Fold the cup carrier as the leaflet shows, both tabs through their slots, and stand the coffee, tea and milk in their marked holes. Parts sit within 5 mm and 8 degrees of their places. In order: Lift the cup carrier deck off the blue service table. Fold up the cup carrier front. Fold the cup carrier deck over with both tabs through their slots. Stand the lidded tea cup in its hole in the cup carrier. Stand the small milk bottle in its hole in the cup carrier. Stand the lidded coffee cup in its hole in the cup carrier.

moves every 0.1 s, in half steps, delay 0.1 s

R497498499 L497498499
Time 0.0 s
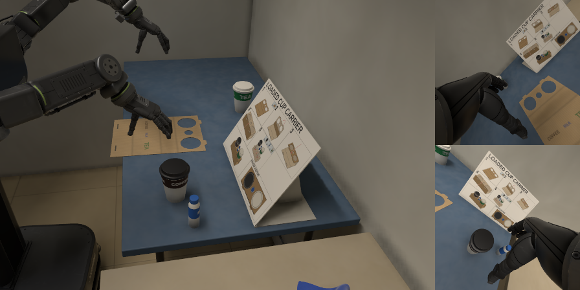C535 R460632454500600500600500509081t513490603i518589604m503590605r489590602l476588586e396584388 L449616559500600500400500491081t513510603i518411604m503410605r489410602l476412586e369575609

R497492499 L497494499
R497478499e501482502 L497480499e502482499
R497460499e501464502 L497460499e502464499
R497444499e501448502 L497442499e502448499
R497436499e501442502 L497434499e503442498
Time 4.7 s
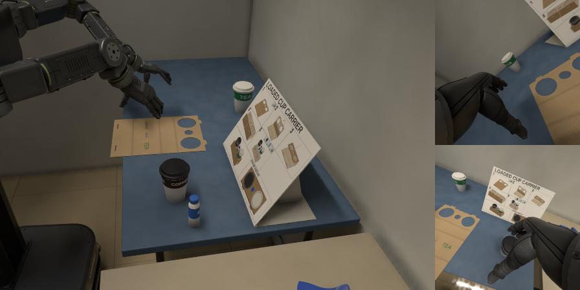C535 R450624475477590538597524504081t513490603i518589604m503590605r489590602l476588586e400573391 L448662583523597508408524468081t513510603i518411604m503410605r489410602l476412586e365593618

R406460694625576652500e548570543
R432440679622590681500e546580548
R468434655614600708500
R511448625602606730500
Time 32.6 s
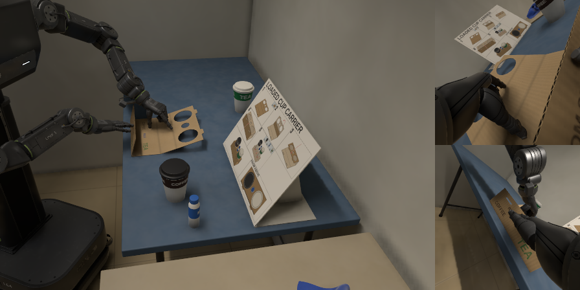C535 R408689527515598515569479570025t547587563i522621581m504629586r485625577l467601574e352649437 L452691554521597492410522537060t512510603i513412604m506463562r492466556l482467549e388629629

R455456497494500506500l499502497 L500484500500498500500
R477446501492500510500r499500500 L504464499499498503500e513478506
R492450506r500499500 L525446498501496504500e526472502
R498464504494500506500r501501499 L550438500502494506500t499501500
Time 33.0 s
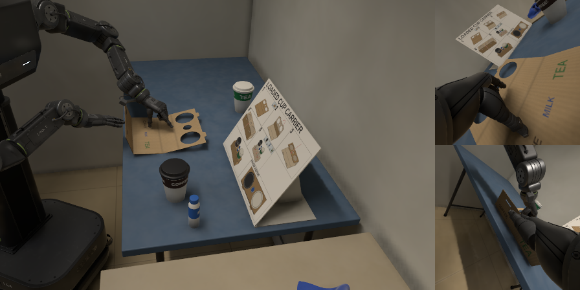C535 R403683527512599512569483570025t547587563i522621581m504629586r483624580l467601574e352649436 L453688555520598492409522536059t515509604i513412604m506463562r492466556l482467549e388628630

R499480503r502498502 L582436501503490508500t498501500
L606432501504486509500t498501500
R499496498498500501500 L605438500504486509500t498501500
L588450499503488508500
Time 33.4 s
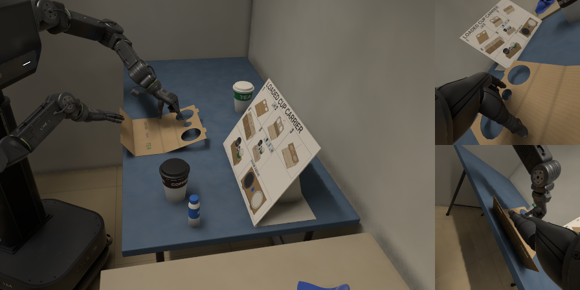C535 R403680527510599510570486570025t547587563i522621581m504629586r485621582l467601574e355648436 L468678555515599495406516530060t513510603i513412604m506463562r492466556l482467549e397625626

L558466500
L531480499
L512490499500498500500
hold
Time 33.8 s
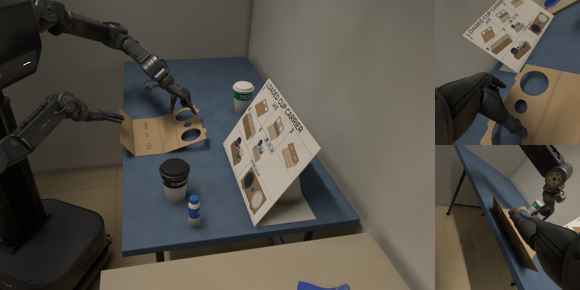C535 R403680527510599510570486570025t547587563i522621581m504629586r485621582l467601574e355647436 L475674555513599496405514527060t513511603i513412604m506463562r492466556l482467549e400625622

hold
hold
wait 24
Le507488500
Le515470504
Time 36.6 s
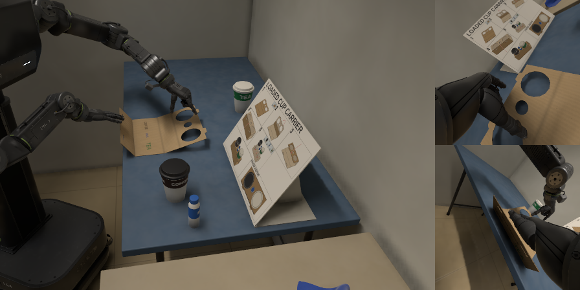C535 R403680527510599510570486570025t547587563i522621581m504629586r485621582l467601574e355647436 L476674555513599496405514527060t512511603i513412604m506463562r492466556l482467549e401625622

Le522454505
Le525446505
Le526444502
L497498499e524446501
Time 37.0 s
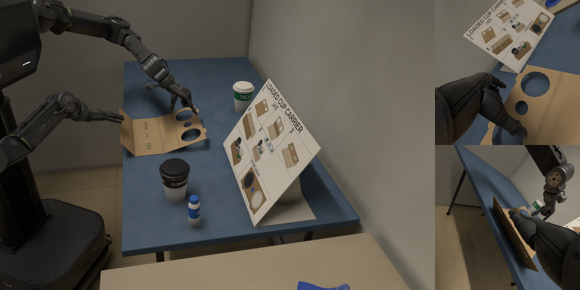C535 R403680527510599510570486570025t547587563i522621581m504629586r485621582l467601574e355647436 L476674555514599496405514527060t512511603i513412604m506463562r492466556l482467549e403619623

Le525446498
Le522450497
Le520460494
hold
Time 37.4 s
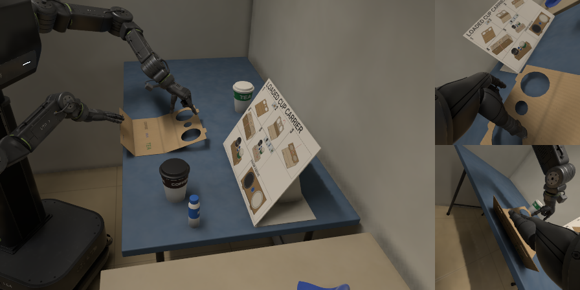C535 R403680527510599510570486570025t547587563i522621581m504629586r485621582l467601574e355647436 L476674555514599496405514527060t512511603i513412604m506463562r492466556l482467549e407609623

hold
hold
hold
hold
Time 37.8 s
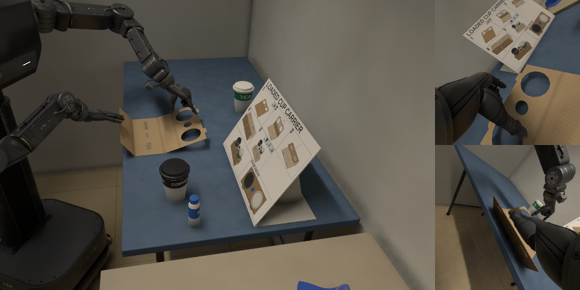C535 R403680527510599510570486570025t547587563i522621581m504629586r485621582l467601574e355647436 L476674555513599496405514527060t512511603i513412604m506463562r492466556l482467549e408608623

L497498499
hold
R507500503 L506498501
R524504508 L524500508498496504500
R552510516500498500500 L555502514494492509500
R585518527 L591506526488488515500
R615524536500496500500e570472559 L620508533486486519500
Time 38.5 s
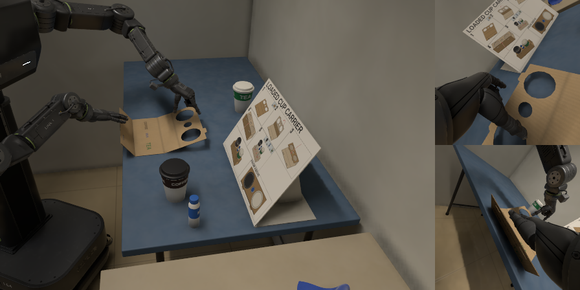C535 R408681529509599510570487571025t547587563i522621581m504629586r485621582l467601574e357647438 L480674556510599495404511524060t512511603i513412604m506463562r492466556l482467549e409608621

R634526543500496500500 L635510538484484520500
R642528545500496500500 L626518534483484518500
R641530543499496498500 L597536527484486513500
R629534539e566458596 L563554519487490509500
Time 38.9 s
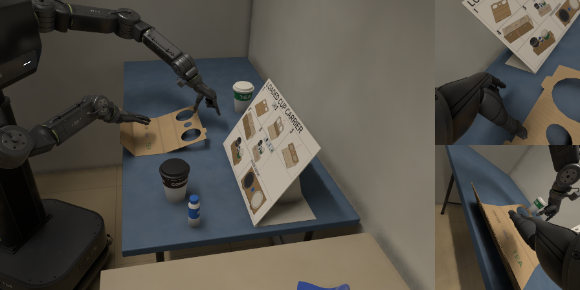C535 R428686535508599509568488572025t547587563i522621581m504629586r485621582l467601574e369642448 L500677561499599487401501516060t512511603i513412604m506463562r492466556l482467549e416609611

R605540531502498496500e555458586 L534570511489494505500
R578544523e537470574 L513572506492498503500
R548544511e518486556 L502560503
R527540504e505500540 L494538499497500499500
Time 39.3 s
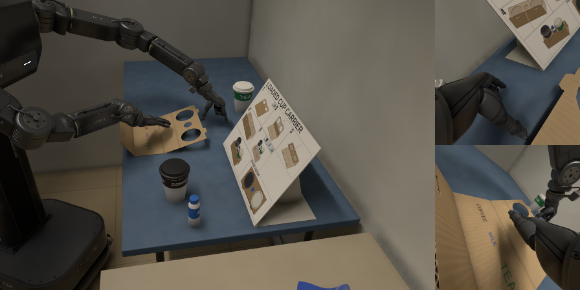C535 R445692540508599510567488573025t547587563i522621581m504629586r485621582l467601574e378636462 L506688563496598480401498514060t512511603i513412604m506463562r492466556l482467549e420615601

R510534501e499506527 L486516497
R503524501e498506518 L479496494501500502500
R499516498e498504511 L472476494
Re497502507 L468460492502500503500
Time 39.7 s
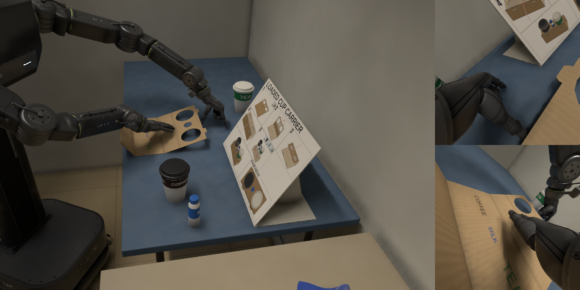C535 R447698540509599510567487573025t547587563i522621581m504629586r485621582l467601574e378637467 L504690563495598480401498514060t512511603i513412604m506463562r492466556l482467549e419617601

L468446492502500503500
L466440492504500502500e494458538
L463438491507500503500
L459440489509500503500
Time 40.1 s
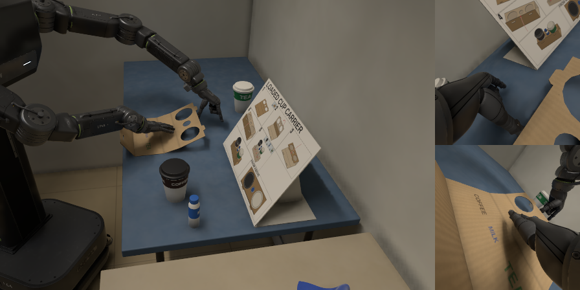C535 R447698540509599510567486573026t547587563i522621581m504630585r485622582l467601574e378637467 L500683562494598482401497514058t511508604i513412604m506463562r492466556l482467549e418613606

R497500499 L455442487511500502500t503504499
L448446484514500500500
Rm498498502 L440448482516500499500t504505499
L432454480518500498500t504505499
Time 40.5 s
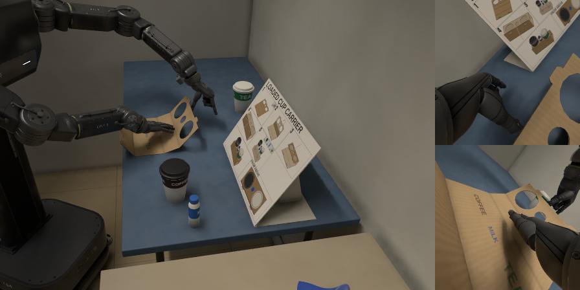C535 R447698540510599511567485573026t547587563i522621581m505630585r486622581l467601574e378637467 L494674560494599488401495513059t511509604i513412604m506463562r492466556l482467549e417607612

Rr499500501 L424460479518500495500
L419468479516500492500
Rm499498503 L415480480512500490500t502504499
Rr499498502 L414492478507500486500
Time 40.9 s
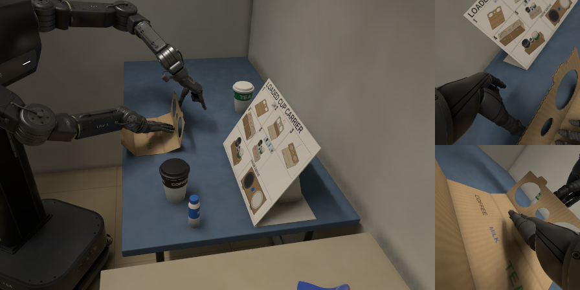C535 R447698541510599511567485573026t547587563i522621581m503630584r486622582l467601574e378637467 L482669558497600497401498513060t513510603i513412604m506463562r492466556l482467549e414603617

Rm499497504r499497503 L412506479504500485500
Rr498498502 L417514480500500486500t501504498
Rm500496504r498500500 L426522482499500488500e486510514
Rr498501499 L445520486e493506507
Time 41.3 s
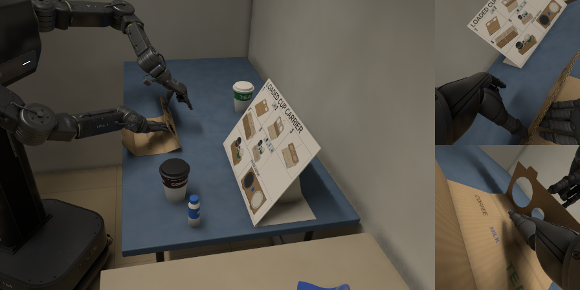C535 R447698541510599511567485573026t547587563i522621581m503630585r486621583l467602574e378637467 L470669555506600500401506513060t514511603i513412604m506463562r492466556l482467549e410604622

L471510493
Rr497501498 L507496500499500503500t499503499
Rr497501497 L547480510501500509500
L579476517502500513500
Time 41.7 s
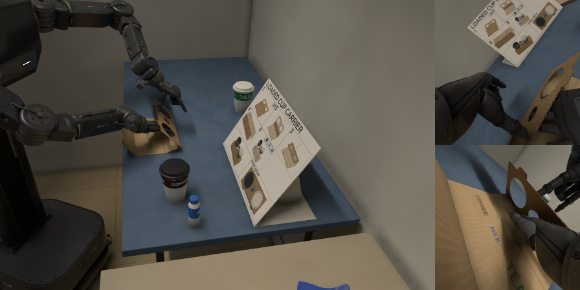C535 R447698541510599511567486573026t547587563i522621581m503629585r486620583l467602573e378637467 L466671554507600499401507513061t514512602i513412604m506463562r492466556l482467549e409605623

Rm501496504l500499500 L601480522501500516500t501502499
R496496498r498501499 L606492523501500516500
R493490497r499501498 L601506522501500516500t502500500
R482484495498500501500r500501500l499503496 L583512517502500511500t500499500
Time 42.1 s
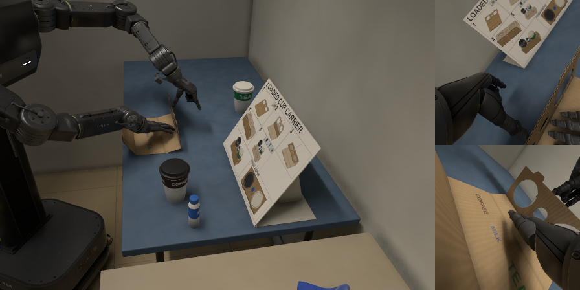C535 R447698540509599510567486573024t547587563i522621581m504627587r483621581l467599576e378637467 L483669558496600501401496513063t514513602i513412604m506463562r492466556l482467549e414603617

R463478491497500502500m500499502r501500501 L555510511502500506500t501498501
R438480486495500503500m500501499r502500502 L530506506t500498501
R416488481496500505500m500502498 Lt500498501
R411500477496500505500m500502497r501500500l500502497 L503498501500500500500t499499501
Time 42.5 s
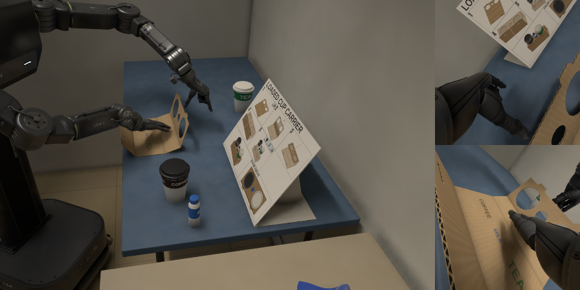C535 R442696539508599508567488573024t547587563i522621581m504627588r485622582l467601574e377638463 L490671559493600501401493513061t514511603i513412604m506463562r492466556l482467549e417604612

R423512481496500505500m500502498
R446522488 L497498499
R470532494 Lt499500500
R486534497
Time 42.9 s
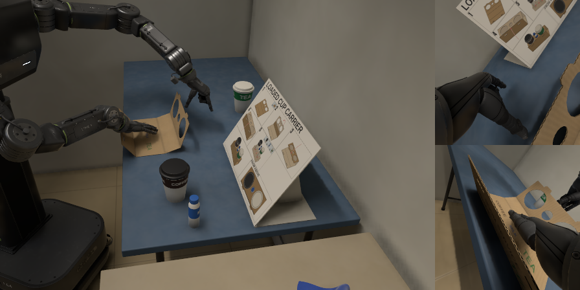C535 R431698537506600507567491573025t547587563i522621581m504629585r485622582l467601574e372642455 L490671559493600501401493513060t513511603i513412604m506463562r492466556l482467549e417604612

R493530500
R496520498
R496512498
Rm500497503
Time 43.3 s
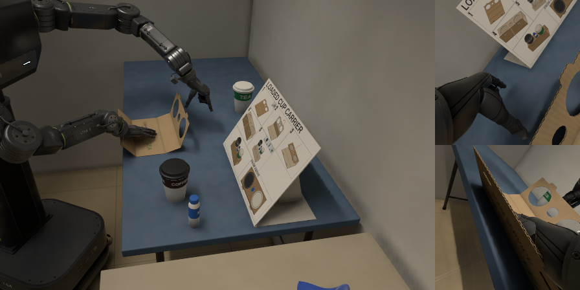C535 R430702536506600507567491573027t547587563i522621581m503631582r485623581l467601574e370644456 L490671559493600501401493513060t513511603i513412604m506463562r492466556l482467549e417604612

Rm500496504r500499501
Rr500498502
Rm500497504 L499498498
hold
Rm501496505 L492498498
Rm501496506r500498503 L479496497501500502500
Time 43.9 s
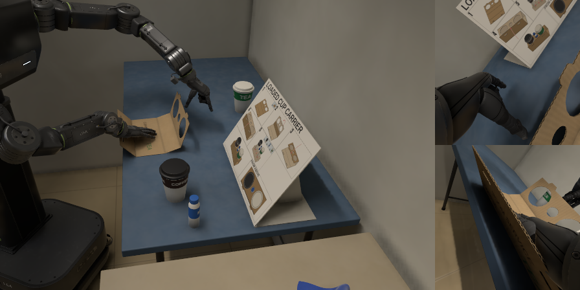C535 R430702537507599508567490573027t547587563i522622580m503632582r485623581l467601574e370644456 L490671559493600501401493513060t513511603i513412604m506463562r492466556l482467549e417604612

Rm501495506 L457496493502498506500e495490511
Ri500498502m500494508r500497503 L432494488502496513500
Rm500493508 L411500482503496522500
Ri500498502m500493508r500498502 L402512479503498534500
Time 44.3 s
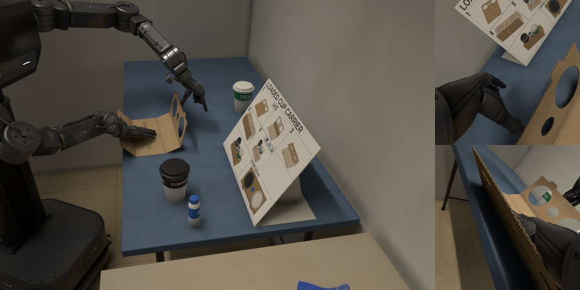C535 R430702537507599508567489573026t547587563i522621581m503631583r485622581l467602574e370644456 L482671558488599502401488511060t513510603i513412604m506463562r492466556l482467549e415603615

Rm501493508r500498503 L402528476504502543500
Rm501493508 L414546475507506551500
Rm501492508 L429558475508514552500
Rr501497503 L445562474509524549500
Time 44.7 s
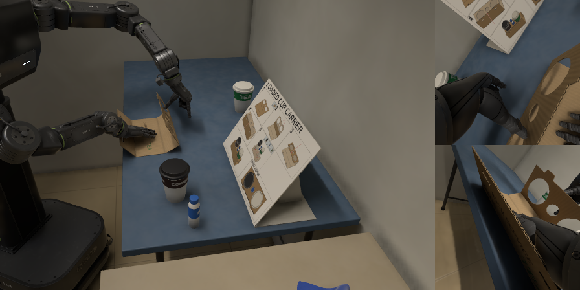C535 R430702537507599508567489573026t547587563i522620581m504631584r485622582l467602574e370644456 L468675555468595505406468512060t512510603i513412604m506463562r492466556l482467549e416603614

Rl500499500 L454552478508528541500
L457536478505524530500
Rm500492508r500498501 L455516482504516517500
R496506498m500492509l499503496 L451494484499508503500e497494509
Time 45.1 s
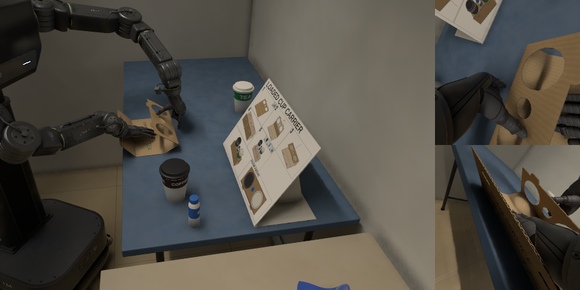C535 R430702537508599508567489573026t547587563i523620581m504630584r486621582l467600576e370644456 L461683552450585514418448522060t512511603i513412604m506463562r492466556l482467549e419607608

L445478486497504492500t501501500e489484527
Rm500491509r500497503 L440468485495502482500
Rm500491509r500498502 L436468483494500480500
Rm500491509r500498502 L437474481494500480500
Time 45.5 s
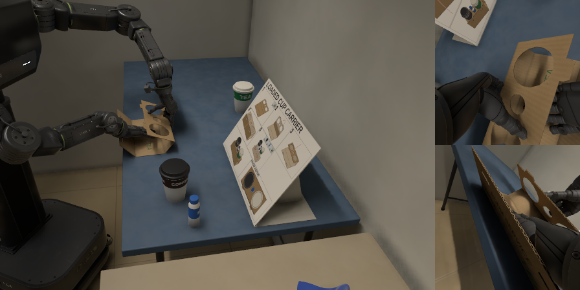C535 R430702537508599508567489573025t547587563i523620582m504630584r485620582l467601575e370644456 L453680550454588514416452525062t512511603i512410603m506463562r492466556l482467549e418605611

Rm500491509 L452484486
Rm500491510 L476494492t501500500
R498506497r500499502 L499500498499500503500i501501500
R498502497m500490510 L516506502502500506500
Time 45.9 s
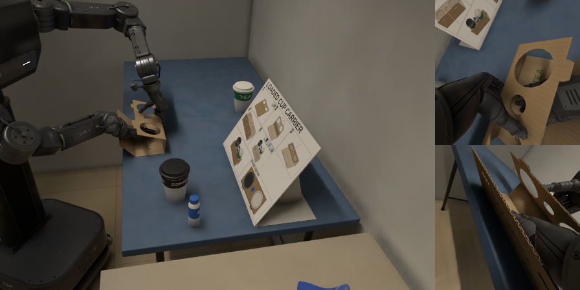C535 R430702537508599508567489573025t547587563i523620582m504630585r485620582l467601574e370644456 L446678548460591512413458526062t513511603i512411604m506463562r492466556l482467549e415604615

R498496497r500498503 L521506503502500506500t501499500
R497490495495498503500i500501500r500500501 L517506503502500506500
R490482492 L509504503
R477476487497496502500r500501499 Lt500498501i501497499
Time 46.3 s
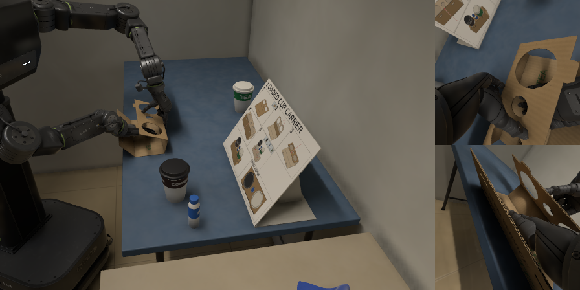C535 R430700536507599507567490574024t547587563i523621582m504627588r485621583l467601574e370643455 L449679549456589513415455525060t514512603i513414605m506463562r492466556l482467549e416605613

R456466481500498500500i500500499r500501499 Lt499498501i500496499
R433454475i500501499m500494505r500500499
R415444470502500499500i500500499m500503497r500500499 Lt499498500i499498499
R403440466503500498500m500507493r500501498 Lt499498500
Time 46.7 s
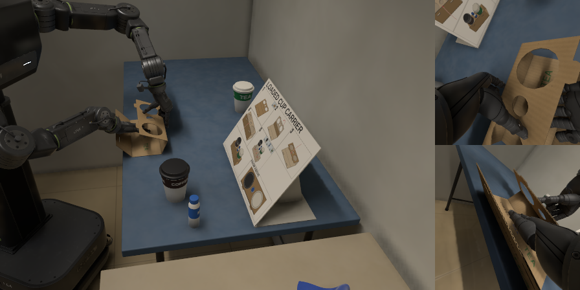C535 R423695534507599507566490575021t547587563i523621581m504619595r485621583l467602574e368644450 L450679549456589513415454525061t513511603i513411604m506463562r492466556l482467549e416605613

R397444467503504498500m500508492 L497500499
R389454473505510497500m500505495r500501499 L497502499501500497500
R385466482505516497500l501500500 L497504499498500494500
R385482490507520496500 L496506498498500489500t500499500
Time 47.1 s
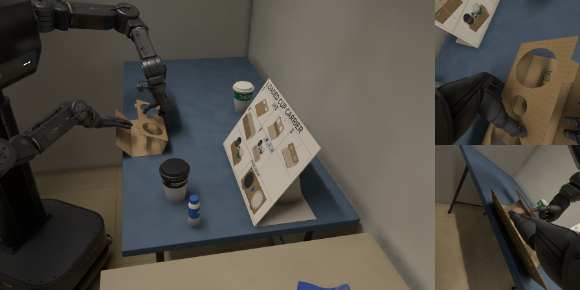C535 R407687529509599509568487572025t547587563i523620581m504628586r485622581l467602574e360646440 L450679549456589513415455525060t512510603i513411604m506463562r492466556l482467549e416605613

R399502495507522496500 L494508499496500486500
R422528499507518493500l499500500 L494508499496500483500t500498500
R450546500506512494500l499503497 L496508498496500486500
R471552500506506494500 Lt501497500
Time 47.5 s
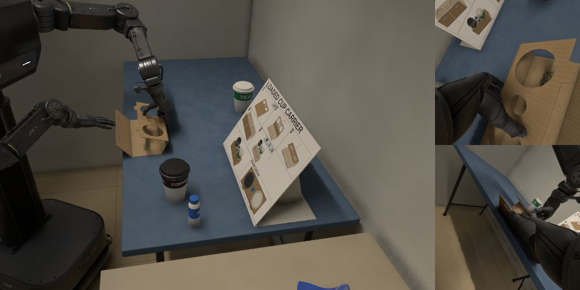C535 R393688529514598512575482564025t547587563i523620581m504629586r485622582l467601575e346653437 L449680549463592511412461526059t512509603i513411604m506463562r492466556l482467549e415605615

R487542499 L499504498498500494500
R494526499l500500499
L497500499
Rl500501498
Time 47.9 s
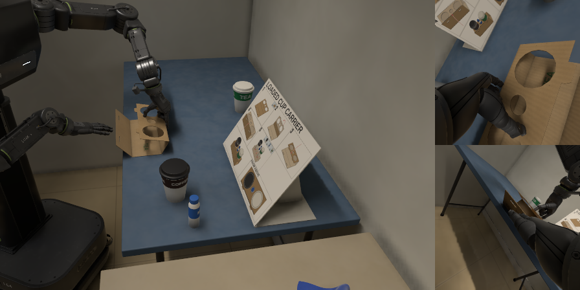C535 R391694529516598513575479563025t547587563i523620581m504629586r485622582l467602574e339656438 L450681549466593510410464526057t513507603i512411604m506463562r492466556l482467549e414606616

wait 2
Rl499502497
hold
Li501500500
Lt501500500
Li501501500
R504500502e511496502
R513498506500502500500e516496506
R528494510500504500500e526496514 Li499499500
